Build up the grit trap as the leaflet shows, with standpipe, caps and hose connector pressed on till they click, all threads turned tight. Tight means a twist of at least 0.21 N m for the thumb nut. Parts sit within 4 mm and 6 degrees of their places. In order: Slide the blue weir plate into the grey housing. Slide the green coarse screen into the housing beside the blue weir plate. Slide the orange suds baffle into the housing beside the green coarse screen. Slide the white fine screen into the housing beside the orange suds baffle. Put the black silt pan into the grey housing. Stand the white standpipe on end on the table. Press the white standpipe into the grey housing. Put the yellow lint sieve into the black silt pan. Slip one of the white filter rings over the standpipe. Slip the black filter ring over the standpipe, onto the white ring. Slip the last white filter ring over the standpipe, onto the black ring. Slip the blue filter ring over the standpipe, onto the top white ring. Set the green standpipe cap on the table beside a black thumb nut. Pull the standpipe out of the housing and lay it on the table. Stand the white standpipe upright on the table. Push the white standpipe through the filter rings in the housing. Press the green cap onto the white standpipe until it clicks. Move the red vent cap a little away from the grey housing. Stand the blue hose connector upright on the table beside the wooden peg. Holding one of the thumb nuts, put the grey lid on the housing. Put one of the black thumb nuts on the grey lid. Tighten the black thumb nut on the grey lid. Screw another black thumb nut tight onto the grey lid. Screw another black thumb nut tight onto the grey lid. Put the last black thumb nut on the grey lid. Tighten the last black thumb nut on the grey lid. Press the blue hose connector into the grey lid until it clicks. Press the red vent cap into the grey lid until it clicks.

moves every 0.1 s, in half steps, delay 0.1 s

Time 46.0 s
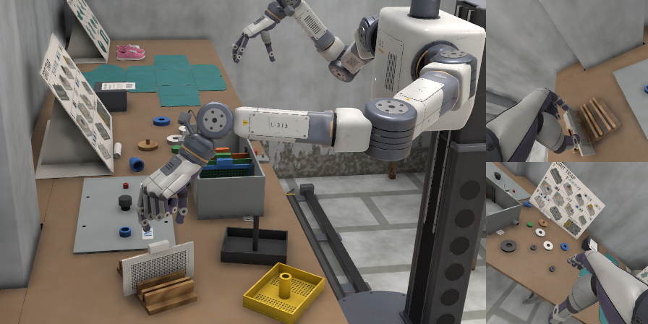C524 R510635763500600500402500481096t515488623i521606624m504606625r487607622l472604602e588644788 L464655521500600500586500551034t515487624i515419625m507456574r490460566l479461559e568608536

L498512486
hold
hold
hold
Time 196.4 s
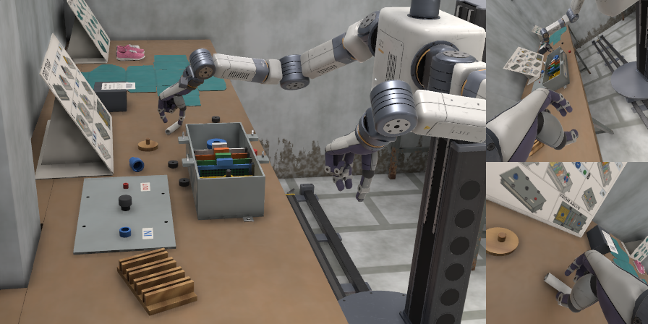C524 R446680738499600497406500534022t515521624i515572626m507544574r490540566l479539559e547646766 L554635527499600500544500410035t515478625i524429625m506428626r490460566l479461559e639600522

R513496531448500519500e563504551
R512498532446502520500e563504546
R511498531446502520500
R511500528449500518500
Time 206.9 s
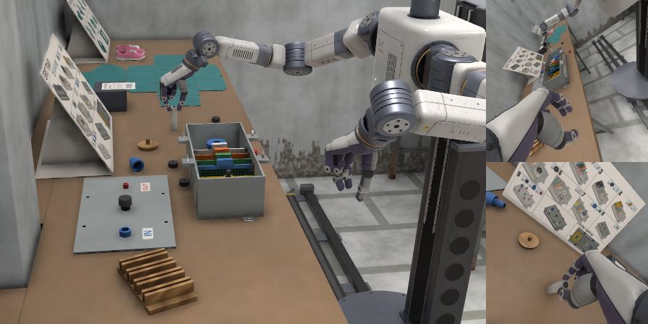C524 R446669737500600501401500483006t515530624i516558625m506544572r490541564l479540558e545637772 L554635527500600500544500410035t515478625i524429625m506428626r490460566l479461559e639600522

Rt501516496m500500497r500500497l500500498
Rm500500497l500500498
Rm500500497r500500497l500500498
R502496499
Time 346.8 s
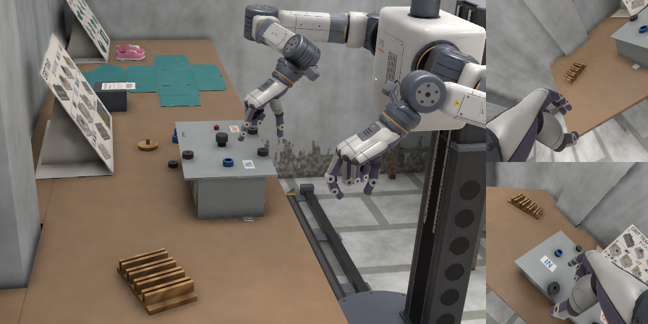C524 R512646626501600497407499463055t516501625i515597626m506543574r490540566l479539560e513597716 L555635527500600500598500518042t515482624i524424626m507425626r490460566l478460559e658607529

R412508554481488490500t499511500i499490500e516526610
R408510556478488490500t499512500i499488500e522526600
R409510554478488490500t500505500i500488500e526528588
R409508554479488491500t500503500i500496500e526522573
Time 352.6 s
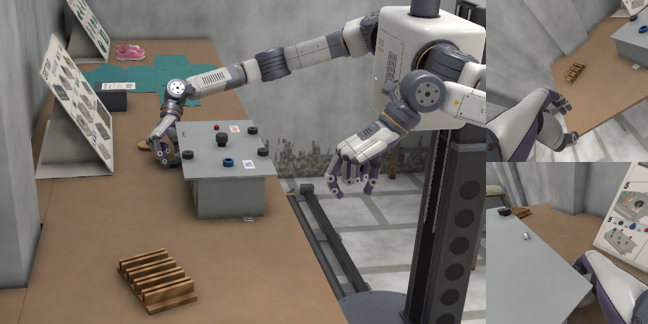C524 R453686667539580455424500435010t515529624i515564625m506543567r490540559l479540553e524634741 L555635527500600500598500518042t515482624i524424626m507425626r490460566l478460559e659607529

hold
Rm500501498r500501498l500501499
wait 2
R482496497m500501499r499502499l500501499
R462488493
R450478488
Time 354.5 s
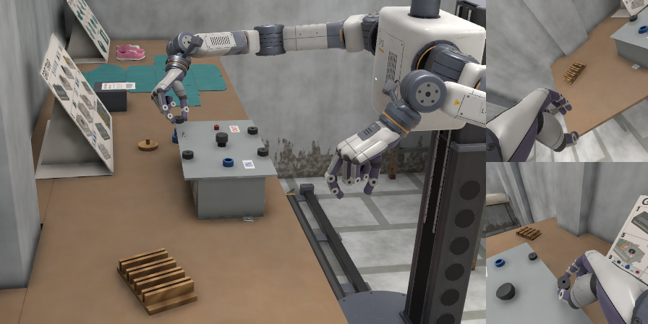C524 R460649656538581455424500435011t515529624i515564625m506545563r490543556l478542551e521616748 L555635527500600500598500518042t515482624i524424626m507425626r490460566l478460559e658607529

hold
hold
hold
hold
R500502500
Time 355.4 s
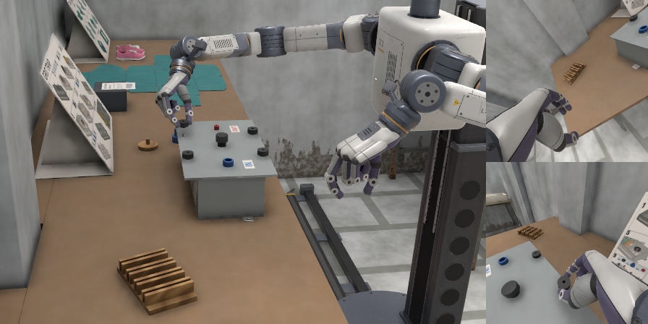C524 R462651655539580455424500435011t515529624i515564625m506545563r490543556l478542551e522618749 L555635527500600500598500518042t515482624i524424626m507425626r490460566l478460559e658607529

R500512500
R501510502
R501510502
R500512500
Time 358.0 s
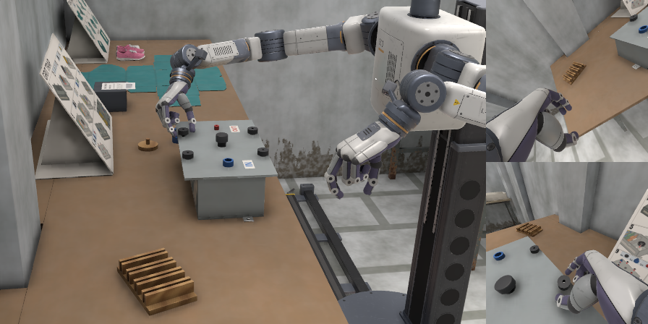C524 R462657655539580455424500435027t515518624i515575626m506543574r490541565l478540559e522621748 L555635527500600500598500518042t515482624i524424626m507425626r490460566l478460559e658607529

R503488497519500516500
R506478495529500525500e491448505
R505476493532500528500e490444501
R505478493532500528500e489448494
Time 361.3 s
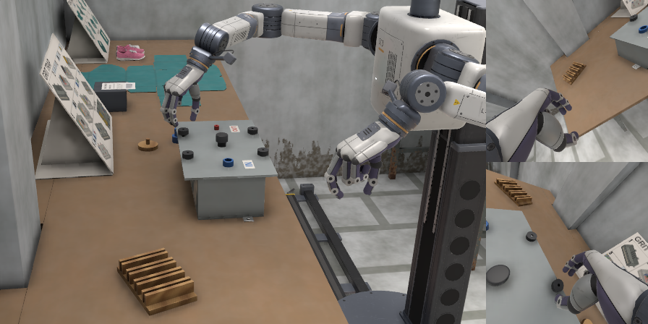C524 R462649654500600500424500435043t515518624i523576625m506577625r490540566l479539559e518601745 L555635527500600500598500518042t515482624i524424626m507425626r490460566l478460559e659607529

Rt500505499i500496499m500496499r500500499l500500499
Rt500501500i500499500m500500501r500500501l500500501
Rt500499500i500501500m500499500
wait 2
R500510500
R500530500l500500499
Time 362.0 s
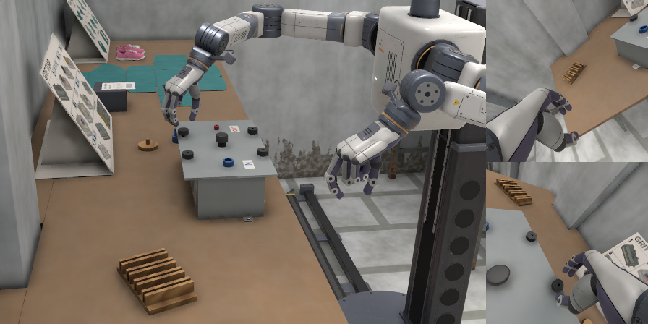C524 R462649654500600500424500435042t515518624i523575625m506575625r490540567l479539560e518601745 L555635527500600500598500518042t515482624i524424626m507425626r490460566l478460559e659607529

R500540500
R500532500
R500520500
R500510500
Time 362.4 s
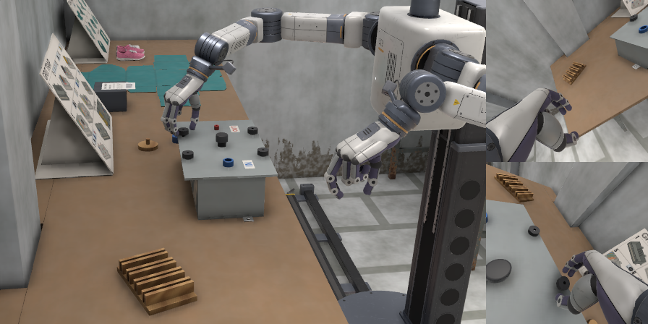C524 R462656654500600500424500435042t515518624i523575625m506575625r490540566l478539559e518604745 L555635527500600500598500518042t515482624i524424626m507425626r490460566l478460559e659607529

R505504503
R513500512
R511500522
R495500531
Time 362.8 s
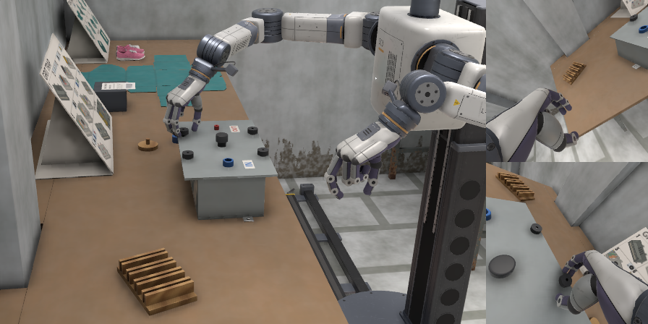C524 R464656657500600500424500435043t515518624i524577625m506575625r490540566l478539559e519605747 L555635527500600500598500518042t515482624i524424626m507425626r490460566l478460559e659607529

R489500536
R496500541i500496500
R514500535i499493499
R531500524
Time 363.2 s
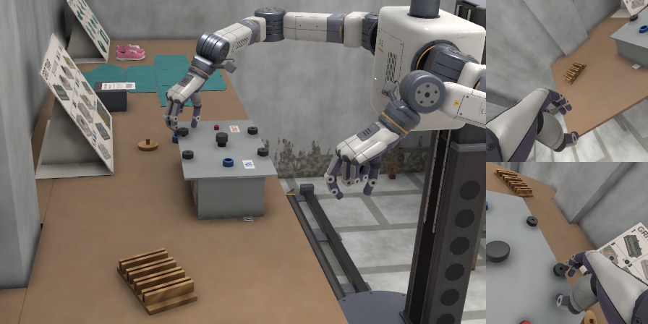C524 R463656663500600500424500435045t515518624i524581626m506575625r490540566l478539559e521605751 L555635527500600500598500518042t515482624i524424626m507425626r490460566l478460559e659607529

R539500503i500491499
R538500480
R534500466
R530502458i501502501
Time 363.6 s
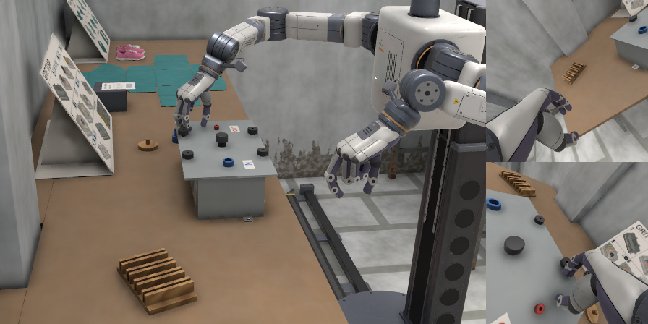C524 R471656663499600500423499436039t515518624i523569624m505573625r490540566l478539559e523605755 L555635528500600500598500518042t515482624i524424626m507425626r490460566l478460559e658607529

R523504456i501504501m501502501
R509506452i500504500m502507502
R489506459i500503500m502511503
R468508475m502513504
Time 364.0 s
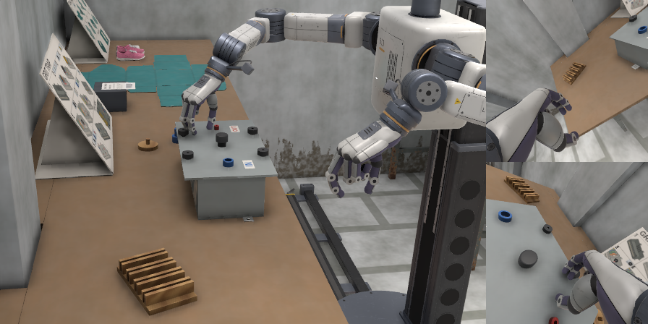C524 R473655654499600500424499435039t515518624i524574625m506569623r490540566l478539559e520606749 L555635527500600500598500518042t515482624i524424626m507425626r490460566l478460559e659607529

R458506497m501512503
R462502520m500508502
R468500533
R473498533m499499500
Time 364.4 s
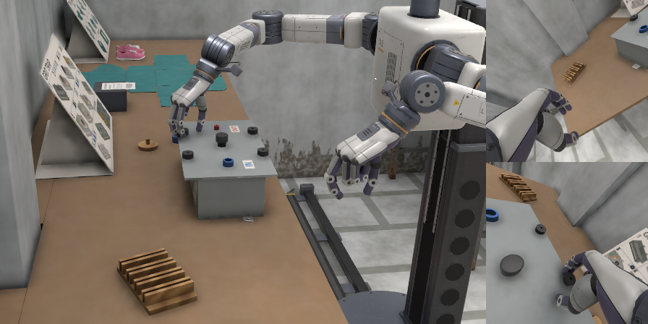C524 R465656656500600500424500435047t515518624i525577625m507582627r490540566l478539559e520606748 L555635527500600500598500518042t515482624i524424626m507425626r490460566l478460559e659607529

R479500537m499495499
R493500541m499494499
R511500538i498493500
R532500525i499492499m500497499
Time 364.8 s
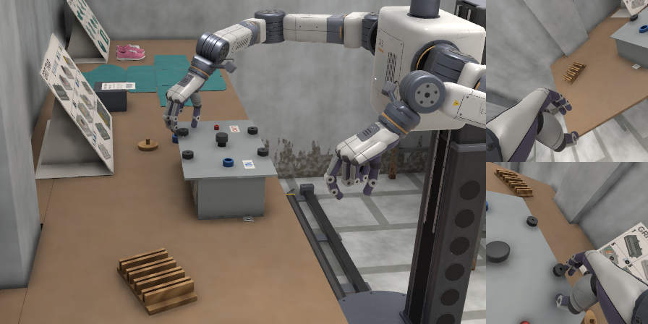C524 R463656663500600500424500435046t515518624i524581626m506577626r490540566l478539559e521606751 L554635527500600500598500518042t515482624i524424626m507425626r490460566l478460559e659607529

R539500503i499493499
R536500480i500497500
R529500467
R528502462i502504501
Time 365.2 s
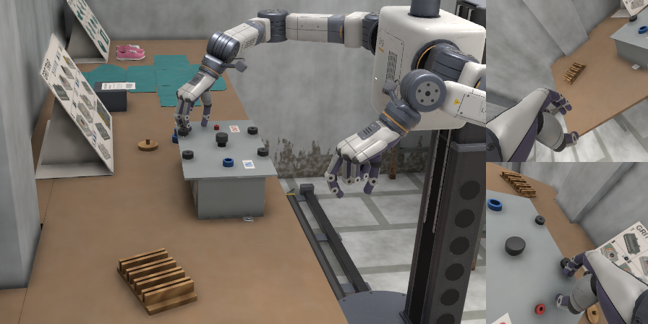C524 R471656663499600500423500436039t515518624i522570625m505573625r490540566l478539559e523607755 L555635527500600500598500518042t515482624i524424626m507425626r490460566l478460559e658607529

R523504459502498499500i502505501m501502501
R509504452i501503500m502507502
R488506458m502510503
R468506475m501511503
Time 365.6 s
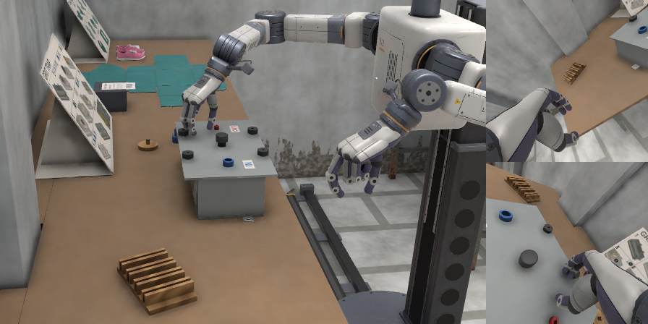C524 R473655654499600500424500435040t515518624i524575625m507570624r490540566l478539559e520607749 L555635527500600500598500518042t515482624i524424626m507425626r490460566l478460559e659607529

R459506498m500510502
R462502520
R474500525
R487498516m499498500
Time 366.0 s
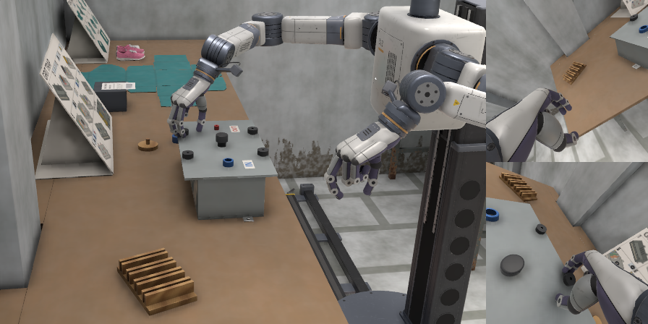C524 R466656656500600501424501435045t515518624i524575625m507581626r490540566l478539559e519607747 L555635527500600500598500518042t515482624i524424626m507425626r490460566l478460559e659607529

Rm499497500
Ri499498500m499496499
Ri498498500m500495499
Ri498498500m500495499
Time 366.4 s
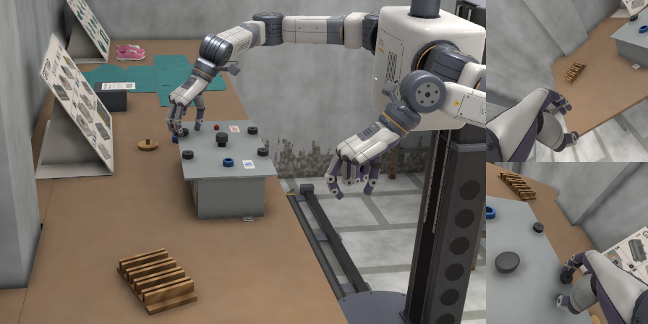C524 R465656656500600501424500435046t515518624i525577626m506580626r490540566l478539559e520607747 L555635527500600500598500518042t515482624i524424626m507425626r490460566l478460559e659607529

Ri498497500m500494499
Rm500494499
Ri499496499
Ri499495499m500494498
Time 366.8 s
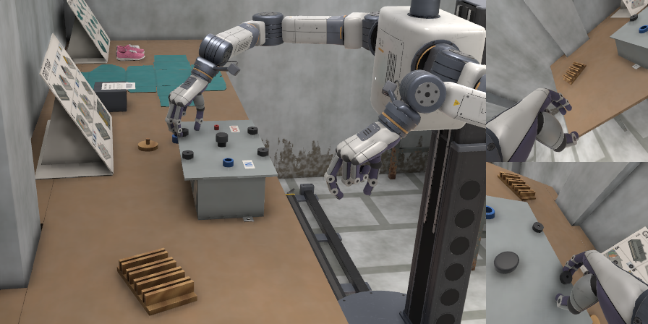C524 R465656657500600501424500435045t515518624i524577626m506578626r490540566l478539559e520607747 L555635527500600500598500518042t515482624i524424626m507425626r490460566l478460559e659607529

R498500507m500493498
R489502520
R483502536
R493502543500502500500i499493499m500496499
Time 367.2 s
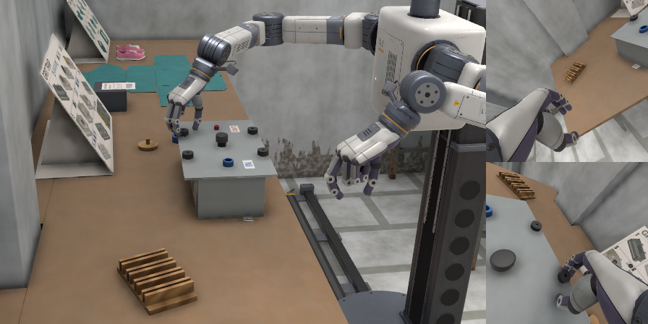C524 R463656658500600500424500435043t515518624i524579626m506573624r490540566l478539559e520608748 L555635527500600500598500518042t515482624i524424626m507425626r490460566l478460559e659607529

R511502541i499491499m500502501
R528500526i500491499m500504501
R538500504
R535500486i501501500
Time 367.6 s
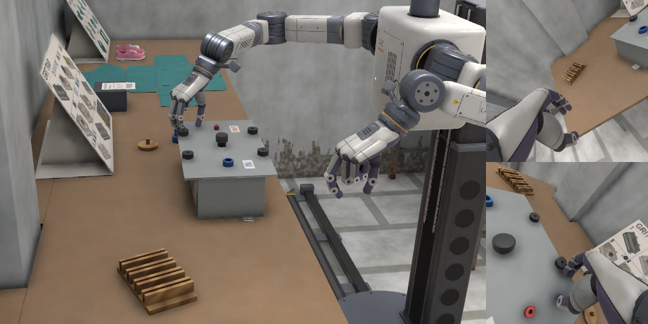C524 R467657665500600500424500435040t515518624i523570624m506574625r490540566l478539559e523608755 L555635528500600500598500518042t515482624i524424626m507425626r490460566l478460559e659607529

R531502471i501504501
R528502465i501506501
R526502459i501506501
R514506451m503504501
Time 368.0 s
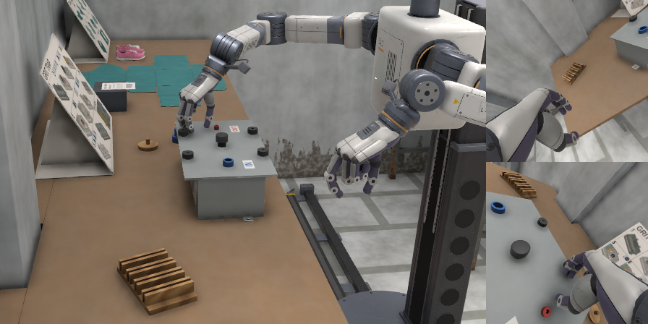C524 R473656660499600500423499436039t515518624i524574625m504568623r490540566l478539559e522608753 L555635528500600499598500518042t515482624i524424626m507425626r490460566l478460559e658607529

R493506456i500501500m502509502
R472508471m502511503
R459506493m501511503
R459504517m501508502
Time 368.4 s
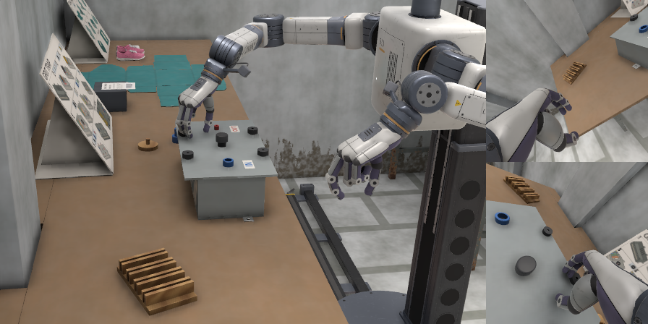C524 R470657653500600500424500435043t515518624i524575625m508576625r490540566l478539559e519609747 L555635527500600500598500518042t515482624i524424626m507425626r490460566l478460559e659607529

R465502533
R470500539
R474500541m498497500
R490500543i498494499m498495499
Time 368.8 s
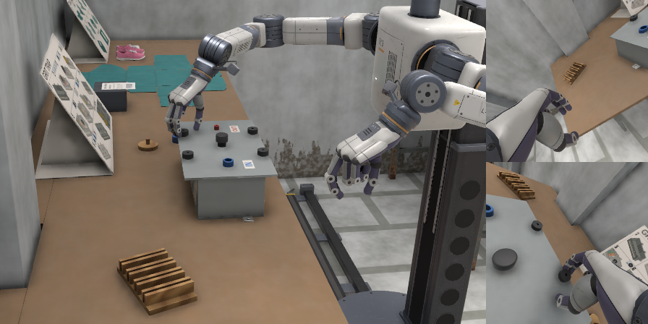C524 R463657660500600500424500435049t515518624i525582626m508581626r490540566l478539559e521609749 L555635527500600500598500518042t515482624i524424626m507425626r490460566l478460559e659607529

R510500542i498491499m499495499
R526500536i499490499
R536500517i499491500
R535500486i500498500
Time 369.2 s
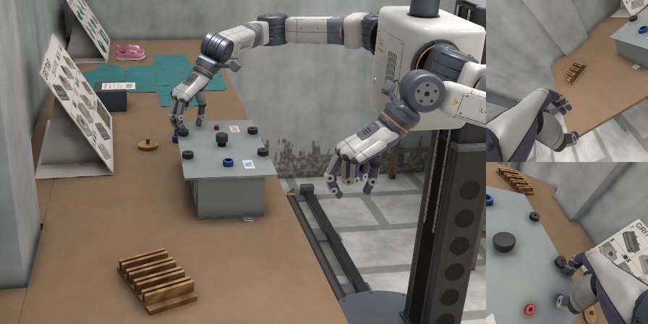C524 R467657667500600500424500435042t515518624i523573625m507576625r490540566l478539559e523609755 L555635528500600500598500518042t515482624i524424626m507425626r490460566l478460559e658607529

R528500462i500502500
R526502457i501503500
R523502456i501504501
R512504453
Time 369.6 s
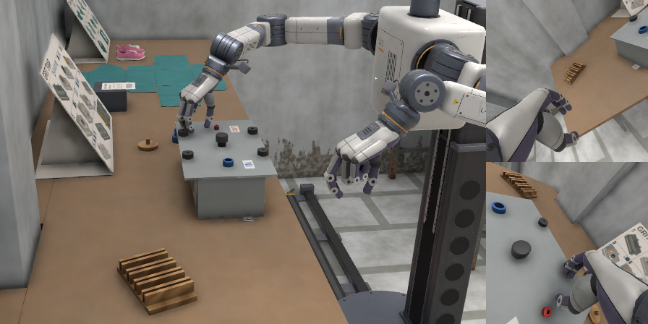C524 R472656661499600500423499436039t515518624i523574625m505569623r490540566l478539559e523610754 L555635528500600500598500518042t515482624i524424626m507425626r490460566l478460559e658607529

R491506455m502509502
R470508465m501510503
R460506484m501510503
R463502516m500505501
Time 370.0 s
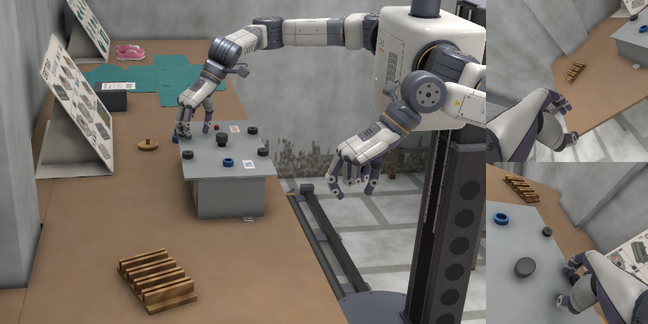C524 R470657652500600501424500435043t515518624i524575626m507577626r490540566l478539559e519610746 L555635527500600500598500518042t515482624i524424626m507425626r490460566l478460559e659607529

R470498539m499499500
R474498546m499497499
R479500540m499494499
R491502542i498494499m500497499
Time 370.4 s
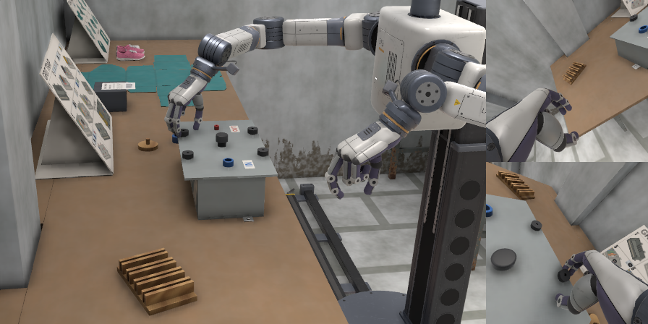C524 R464656659500600500424500435046t515518624i525581626m506577626r490540566l478539559e520611748 L555635527500600500598500518042t515482624i524424626m507425626r490460566l478460559e659607529

R510502542i498492499
R529500536i498491499
R538498517i499494499
R535500486i501500500
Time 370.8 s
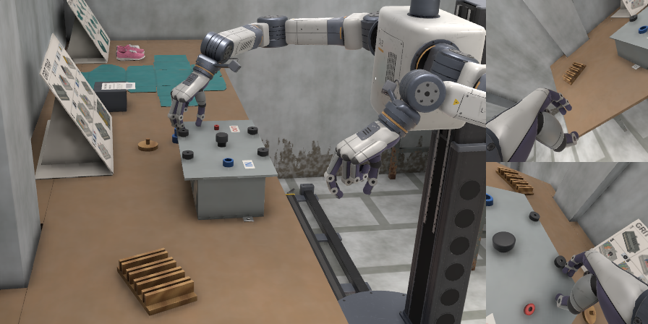C524 R468657667500600500424500435041t515518624i523573625m506575625r490540566l478539559e524611756 L555635528500600500598500518042t515482624i524424626m507425626r490460566l478460559e659607529

R529502460i501502500
R526502454
R523502456i500504501
R512504455m502505502
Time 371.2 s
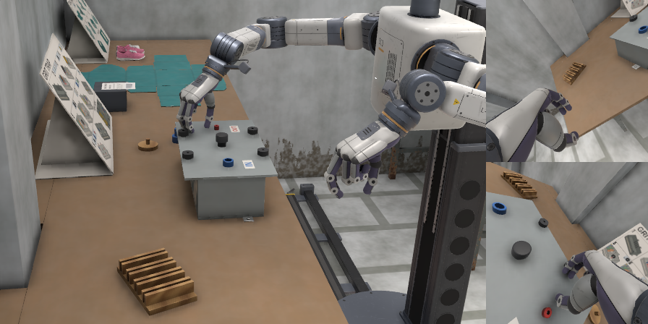C524 R472656661499600500423499436039t515518624i524574625m505569623r490540566l478539559e523611754 L555635528500600500598500518042t515482624i524424626m507425626r490460566l478460559e658607529

R490506458i500501500m502509502
R470508465m501510503
R459506480m500510503
R457502505
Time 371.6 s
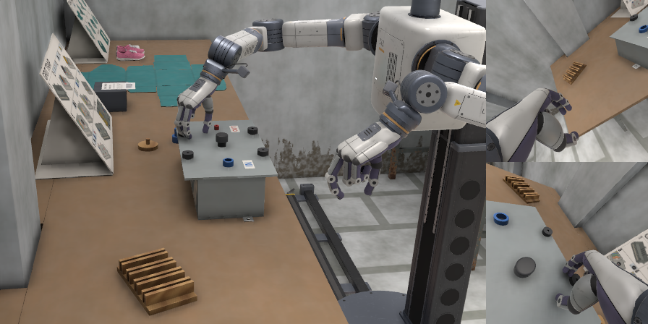C524 R470657652500600501424500435044t515518624i524576625m507577626r490540566l478539559e520612746 L555635527500600500598500518042t515482624i524424626m507425626r490460566l478460559e659607529

R464498523m500498499
R482498518498500501500m500497499
Rm500497499
R500500500
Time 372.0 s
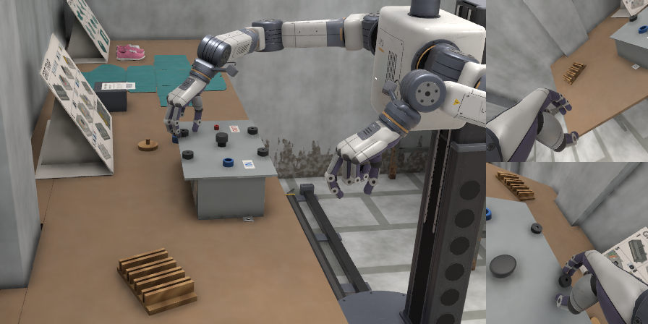C524 R464657655500600500424500435043t515518624i524576625m507577625r490540566l478539559e519612745 L555635527500600500598500518042t515482624i524424626m507425626r490460566l478460559e659607529

hold
R497500500t500505500i500496500m500495500
R493502495
R491504492i500496500m500495500
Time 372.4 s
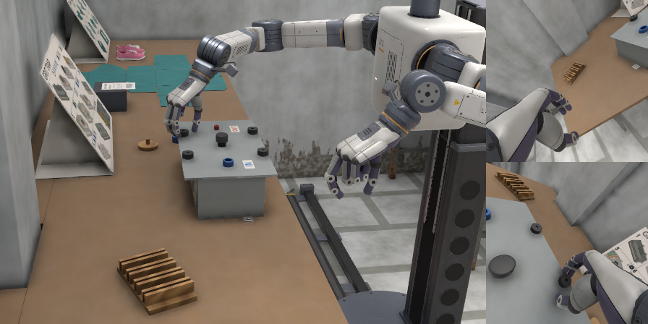C524 R463657655500600500424500435039t515520624i524574625m507573625r490540566l478539559e519612745 L555635527500600500598500518042t515482624i524424626m507425626r490460566l478460559e659607529

R493502495t500503500i500496500m500495500
Rt500503500i500496500m500495500
Rt500503500i500496500m500495500
R500500500t500503500i500496500m500495500
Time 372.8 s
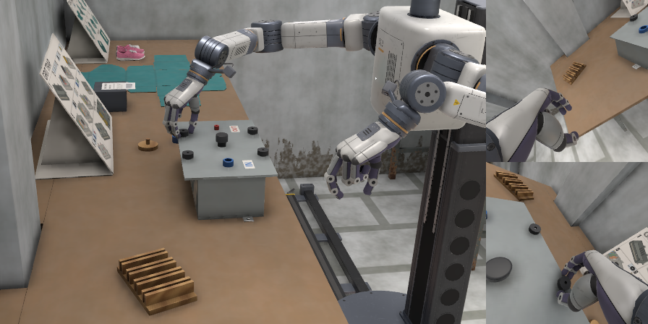C524 R462657654500600500424500435028t515524624i524568625m507566625r490540566l478539559e519612744 L555635527500600500598500518042t515482624i524424626m507425626r490460566l478460559e659607529

Rt500504500i500496500m500495500
Ri500496500m500495500
Rt500499500i500496500m500500499
Ri500496500
Rt500509498i500497499m499494498r500500499
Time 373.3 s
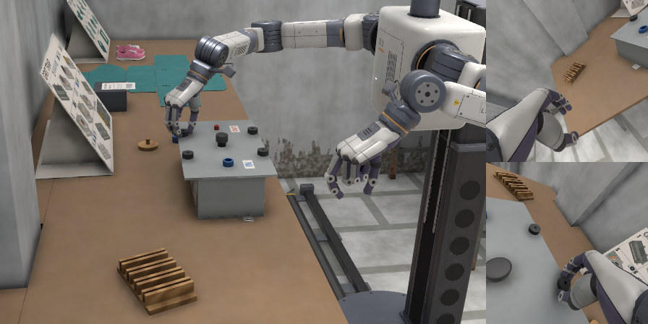C524 R462657654500600500424500435024t515525624i524563626m507564625r490540566l478539559e519612744 L555635527500600500598500518042t515482624i524424626m507425626r490460566l478460559e659607529

Rt502520494i499492497m499489496r500500497l501501498
Rt502520495
Rt502522494i498490497m500489496r500500497l501501497
Rr500500497
Rt503522493m499488495r500500497l500500498
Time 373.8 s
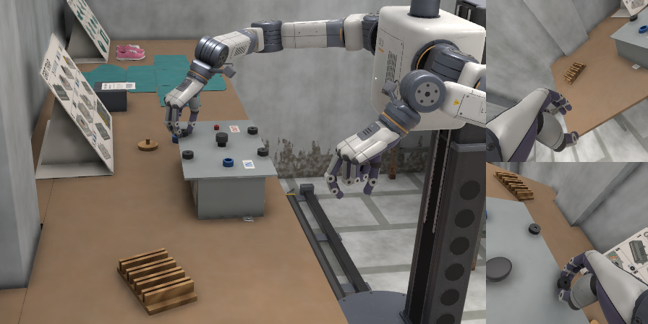C524 R462657654500600500424500435019t515528624i524563625m506562625r490540564l479540557e519612744 L555635527500600500598500518042t515482624i524424626m507425626r490460566l478460559e659607529

R502500499500506500500t503523492i498489496r500500497l500500498
R502500499500528500500i498488496m499487494r500500497l500500498
R500500500500548500500t503524491l500501498
R500500500500556500500t504527490i498486495m500485493r500501497l500501498
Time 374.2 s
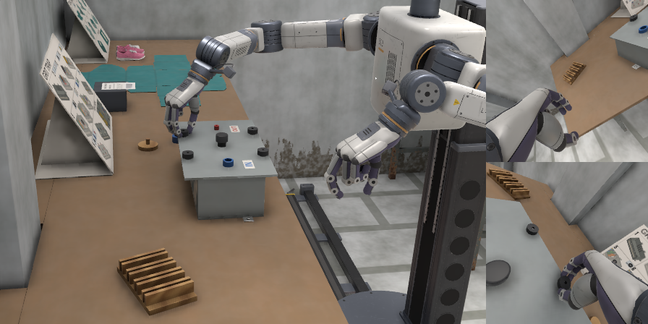C524 R462657654500600500418500442019t515529624i523563625m506562625r490540560l479540554e519612743 L555635527500600500598500518042t515482624i524424626m507425626r490460566l478460559e659607529

R500500500500556500500t504530488i498485494m499484492l500501498e491494474
R500500497500556500500l500501498
R500500497500558500500m499484493r499501499
R499500498500556500500
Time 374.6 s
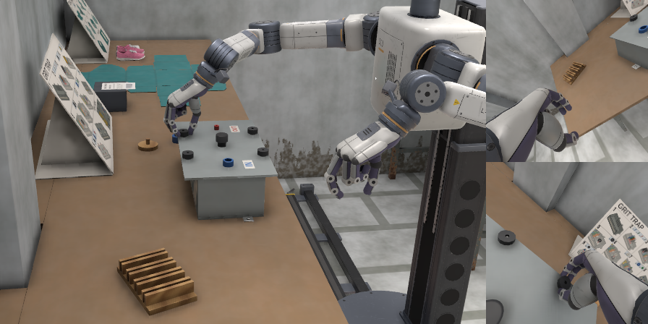C524 R462657654500600500402500480018t515529624i524563625m505562625r490541557l478541552e517612738 L555635527500600500598500518042t515482624i524424626m507425626r490460566l478460559e659607529

R499500498502556499500
R499500498502558499500r500501499
R499500498500556500500e491498447
R499500498500556500500
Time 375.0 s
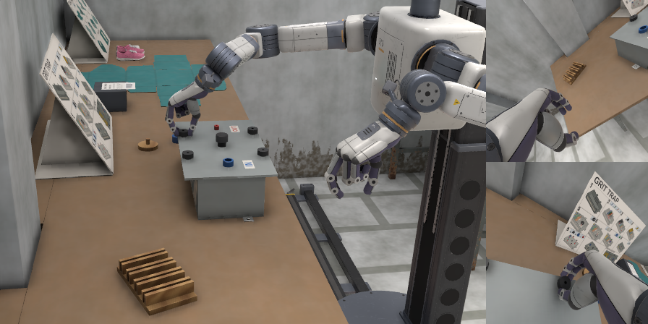C524 R462657654500600500402500522018t514529624i524562625m506562625r490542557l478542551e515613728 L555635527500600500598500518042t515482624i524424626m507425626r490460566l478460559e658607529

R499500498500558500500
R499500498502556499500
R499500498503556500500e499494443
R499500498501556502500e497478444
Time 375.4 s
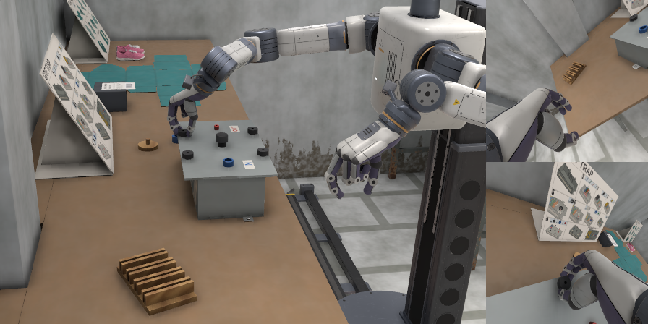C524 R462657654500600500422501563018t514529624i524562625m506562625r490542556l478542551e514613714 L555635527500600500598500518042t515482624i524424626m507425626r490460566l478460559e658607529

R499500498500558500500e500470448
R499500498500558500500e501470443
R499500498500556500500e504470446
R499500498500556500500e507470447
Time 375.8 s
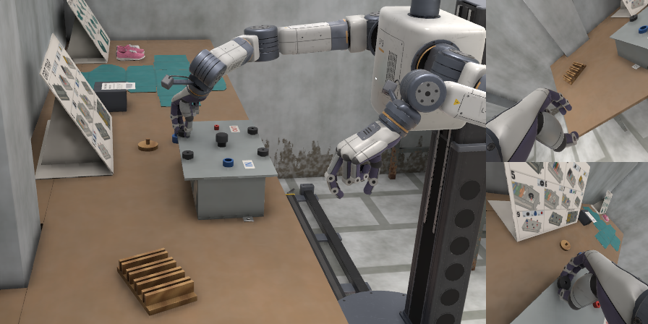C524 R462657654500600500451500587018t514529624i524562625m506562625r490542556l478542551e514609706 L555635527500600500598500518042t515482624i524424626m507425626r490460566l478460559e658607529

R497500500500550500500e507476447
R497500500500528500500
hold
R498500501499502498500
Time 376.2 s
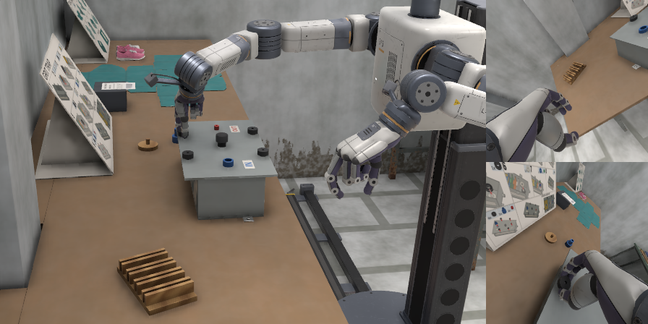C524 R462657654499600500482500598018t514529624i524562625m506562625r490542556l478542551e515604696 L555635527500600500598500518042t515482624i524424626m507425626r490460566l478460559e658607529

hold
hold
Rt504520493i498491497m499489495
Rt501505499i500498499m500497499
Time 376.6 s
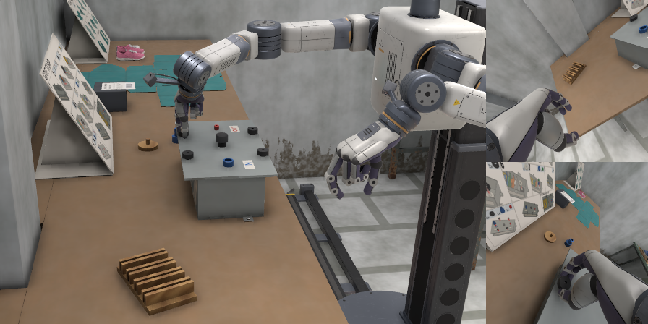C524 R462657654500600500482500598018t514529624i524562625m506562625r490542556l478542551e515604696 L555635527500600500598500518042t515482624i524424626m507425626r490460566l478460559e659607529

R499498498t500499500i500502500m500501500e500492497
R499498498t500497500i500504500m500504500e500492497
Rt500495500i500507500m500508500r500500501l500500501e499494496
Rt501489500i500512501m500514500r500500503l501498503
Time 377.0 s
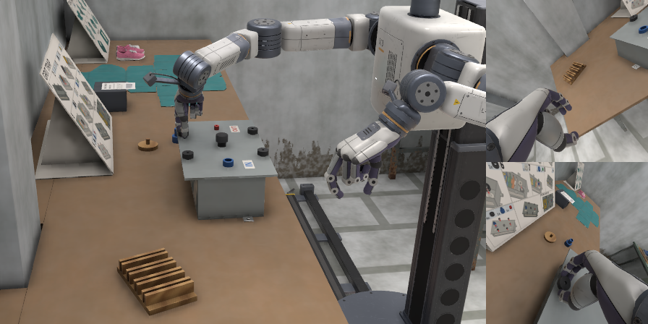C524 R462657654500600500482500598025t514526624i524566625m506565625r490542556l478542551e515603696 L555635527500600500598500518042t515482624i524424626m507425626r490460566l478460559e659607529

Rt501492500i500508501m500510500r500499504l501497504
Rt501496500m500505500r500498507l500499504
Rr500499505l500499502
Rl500500502
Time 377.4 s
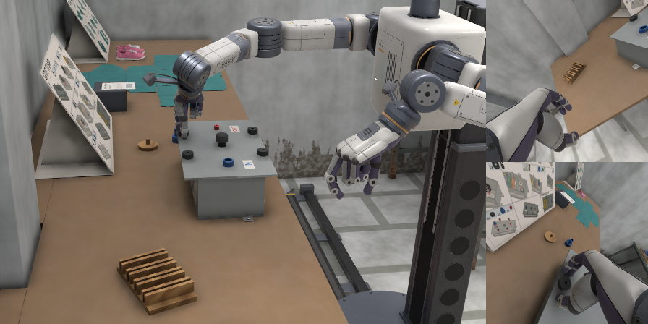C524 R462657654500600500482500598043t515518624i524575626m506576625r490540562l478540555e515603696 L555635527500600500598500518042t515482624i524424626m507425626r490460566l478460559e658607529

Rr500500502
Rr500500502l500500503
Rl500500502
Rr500500501
Rl501500501
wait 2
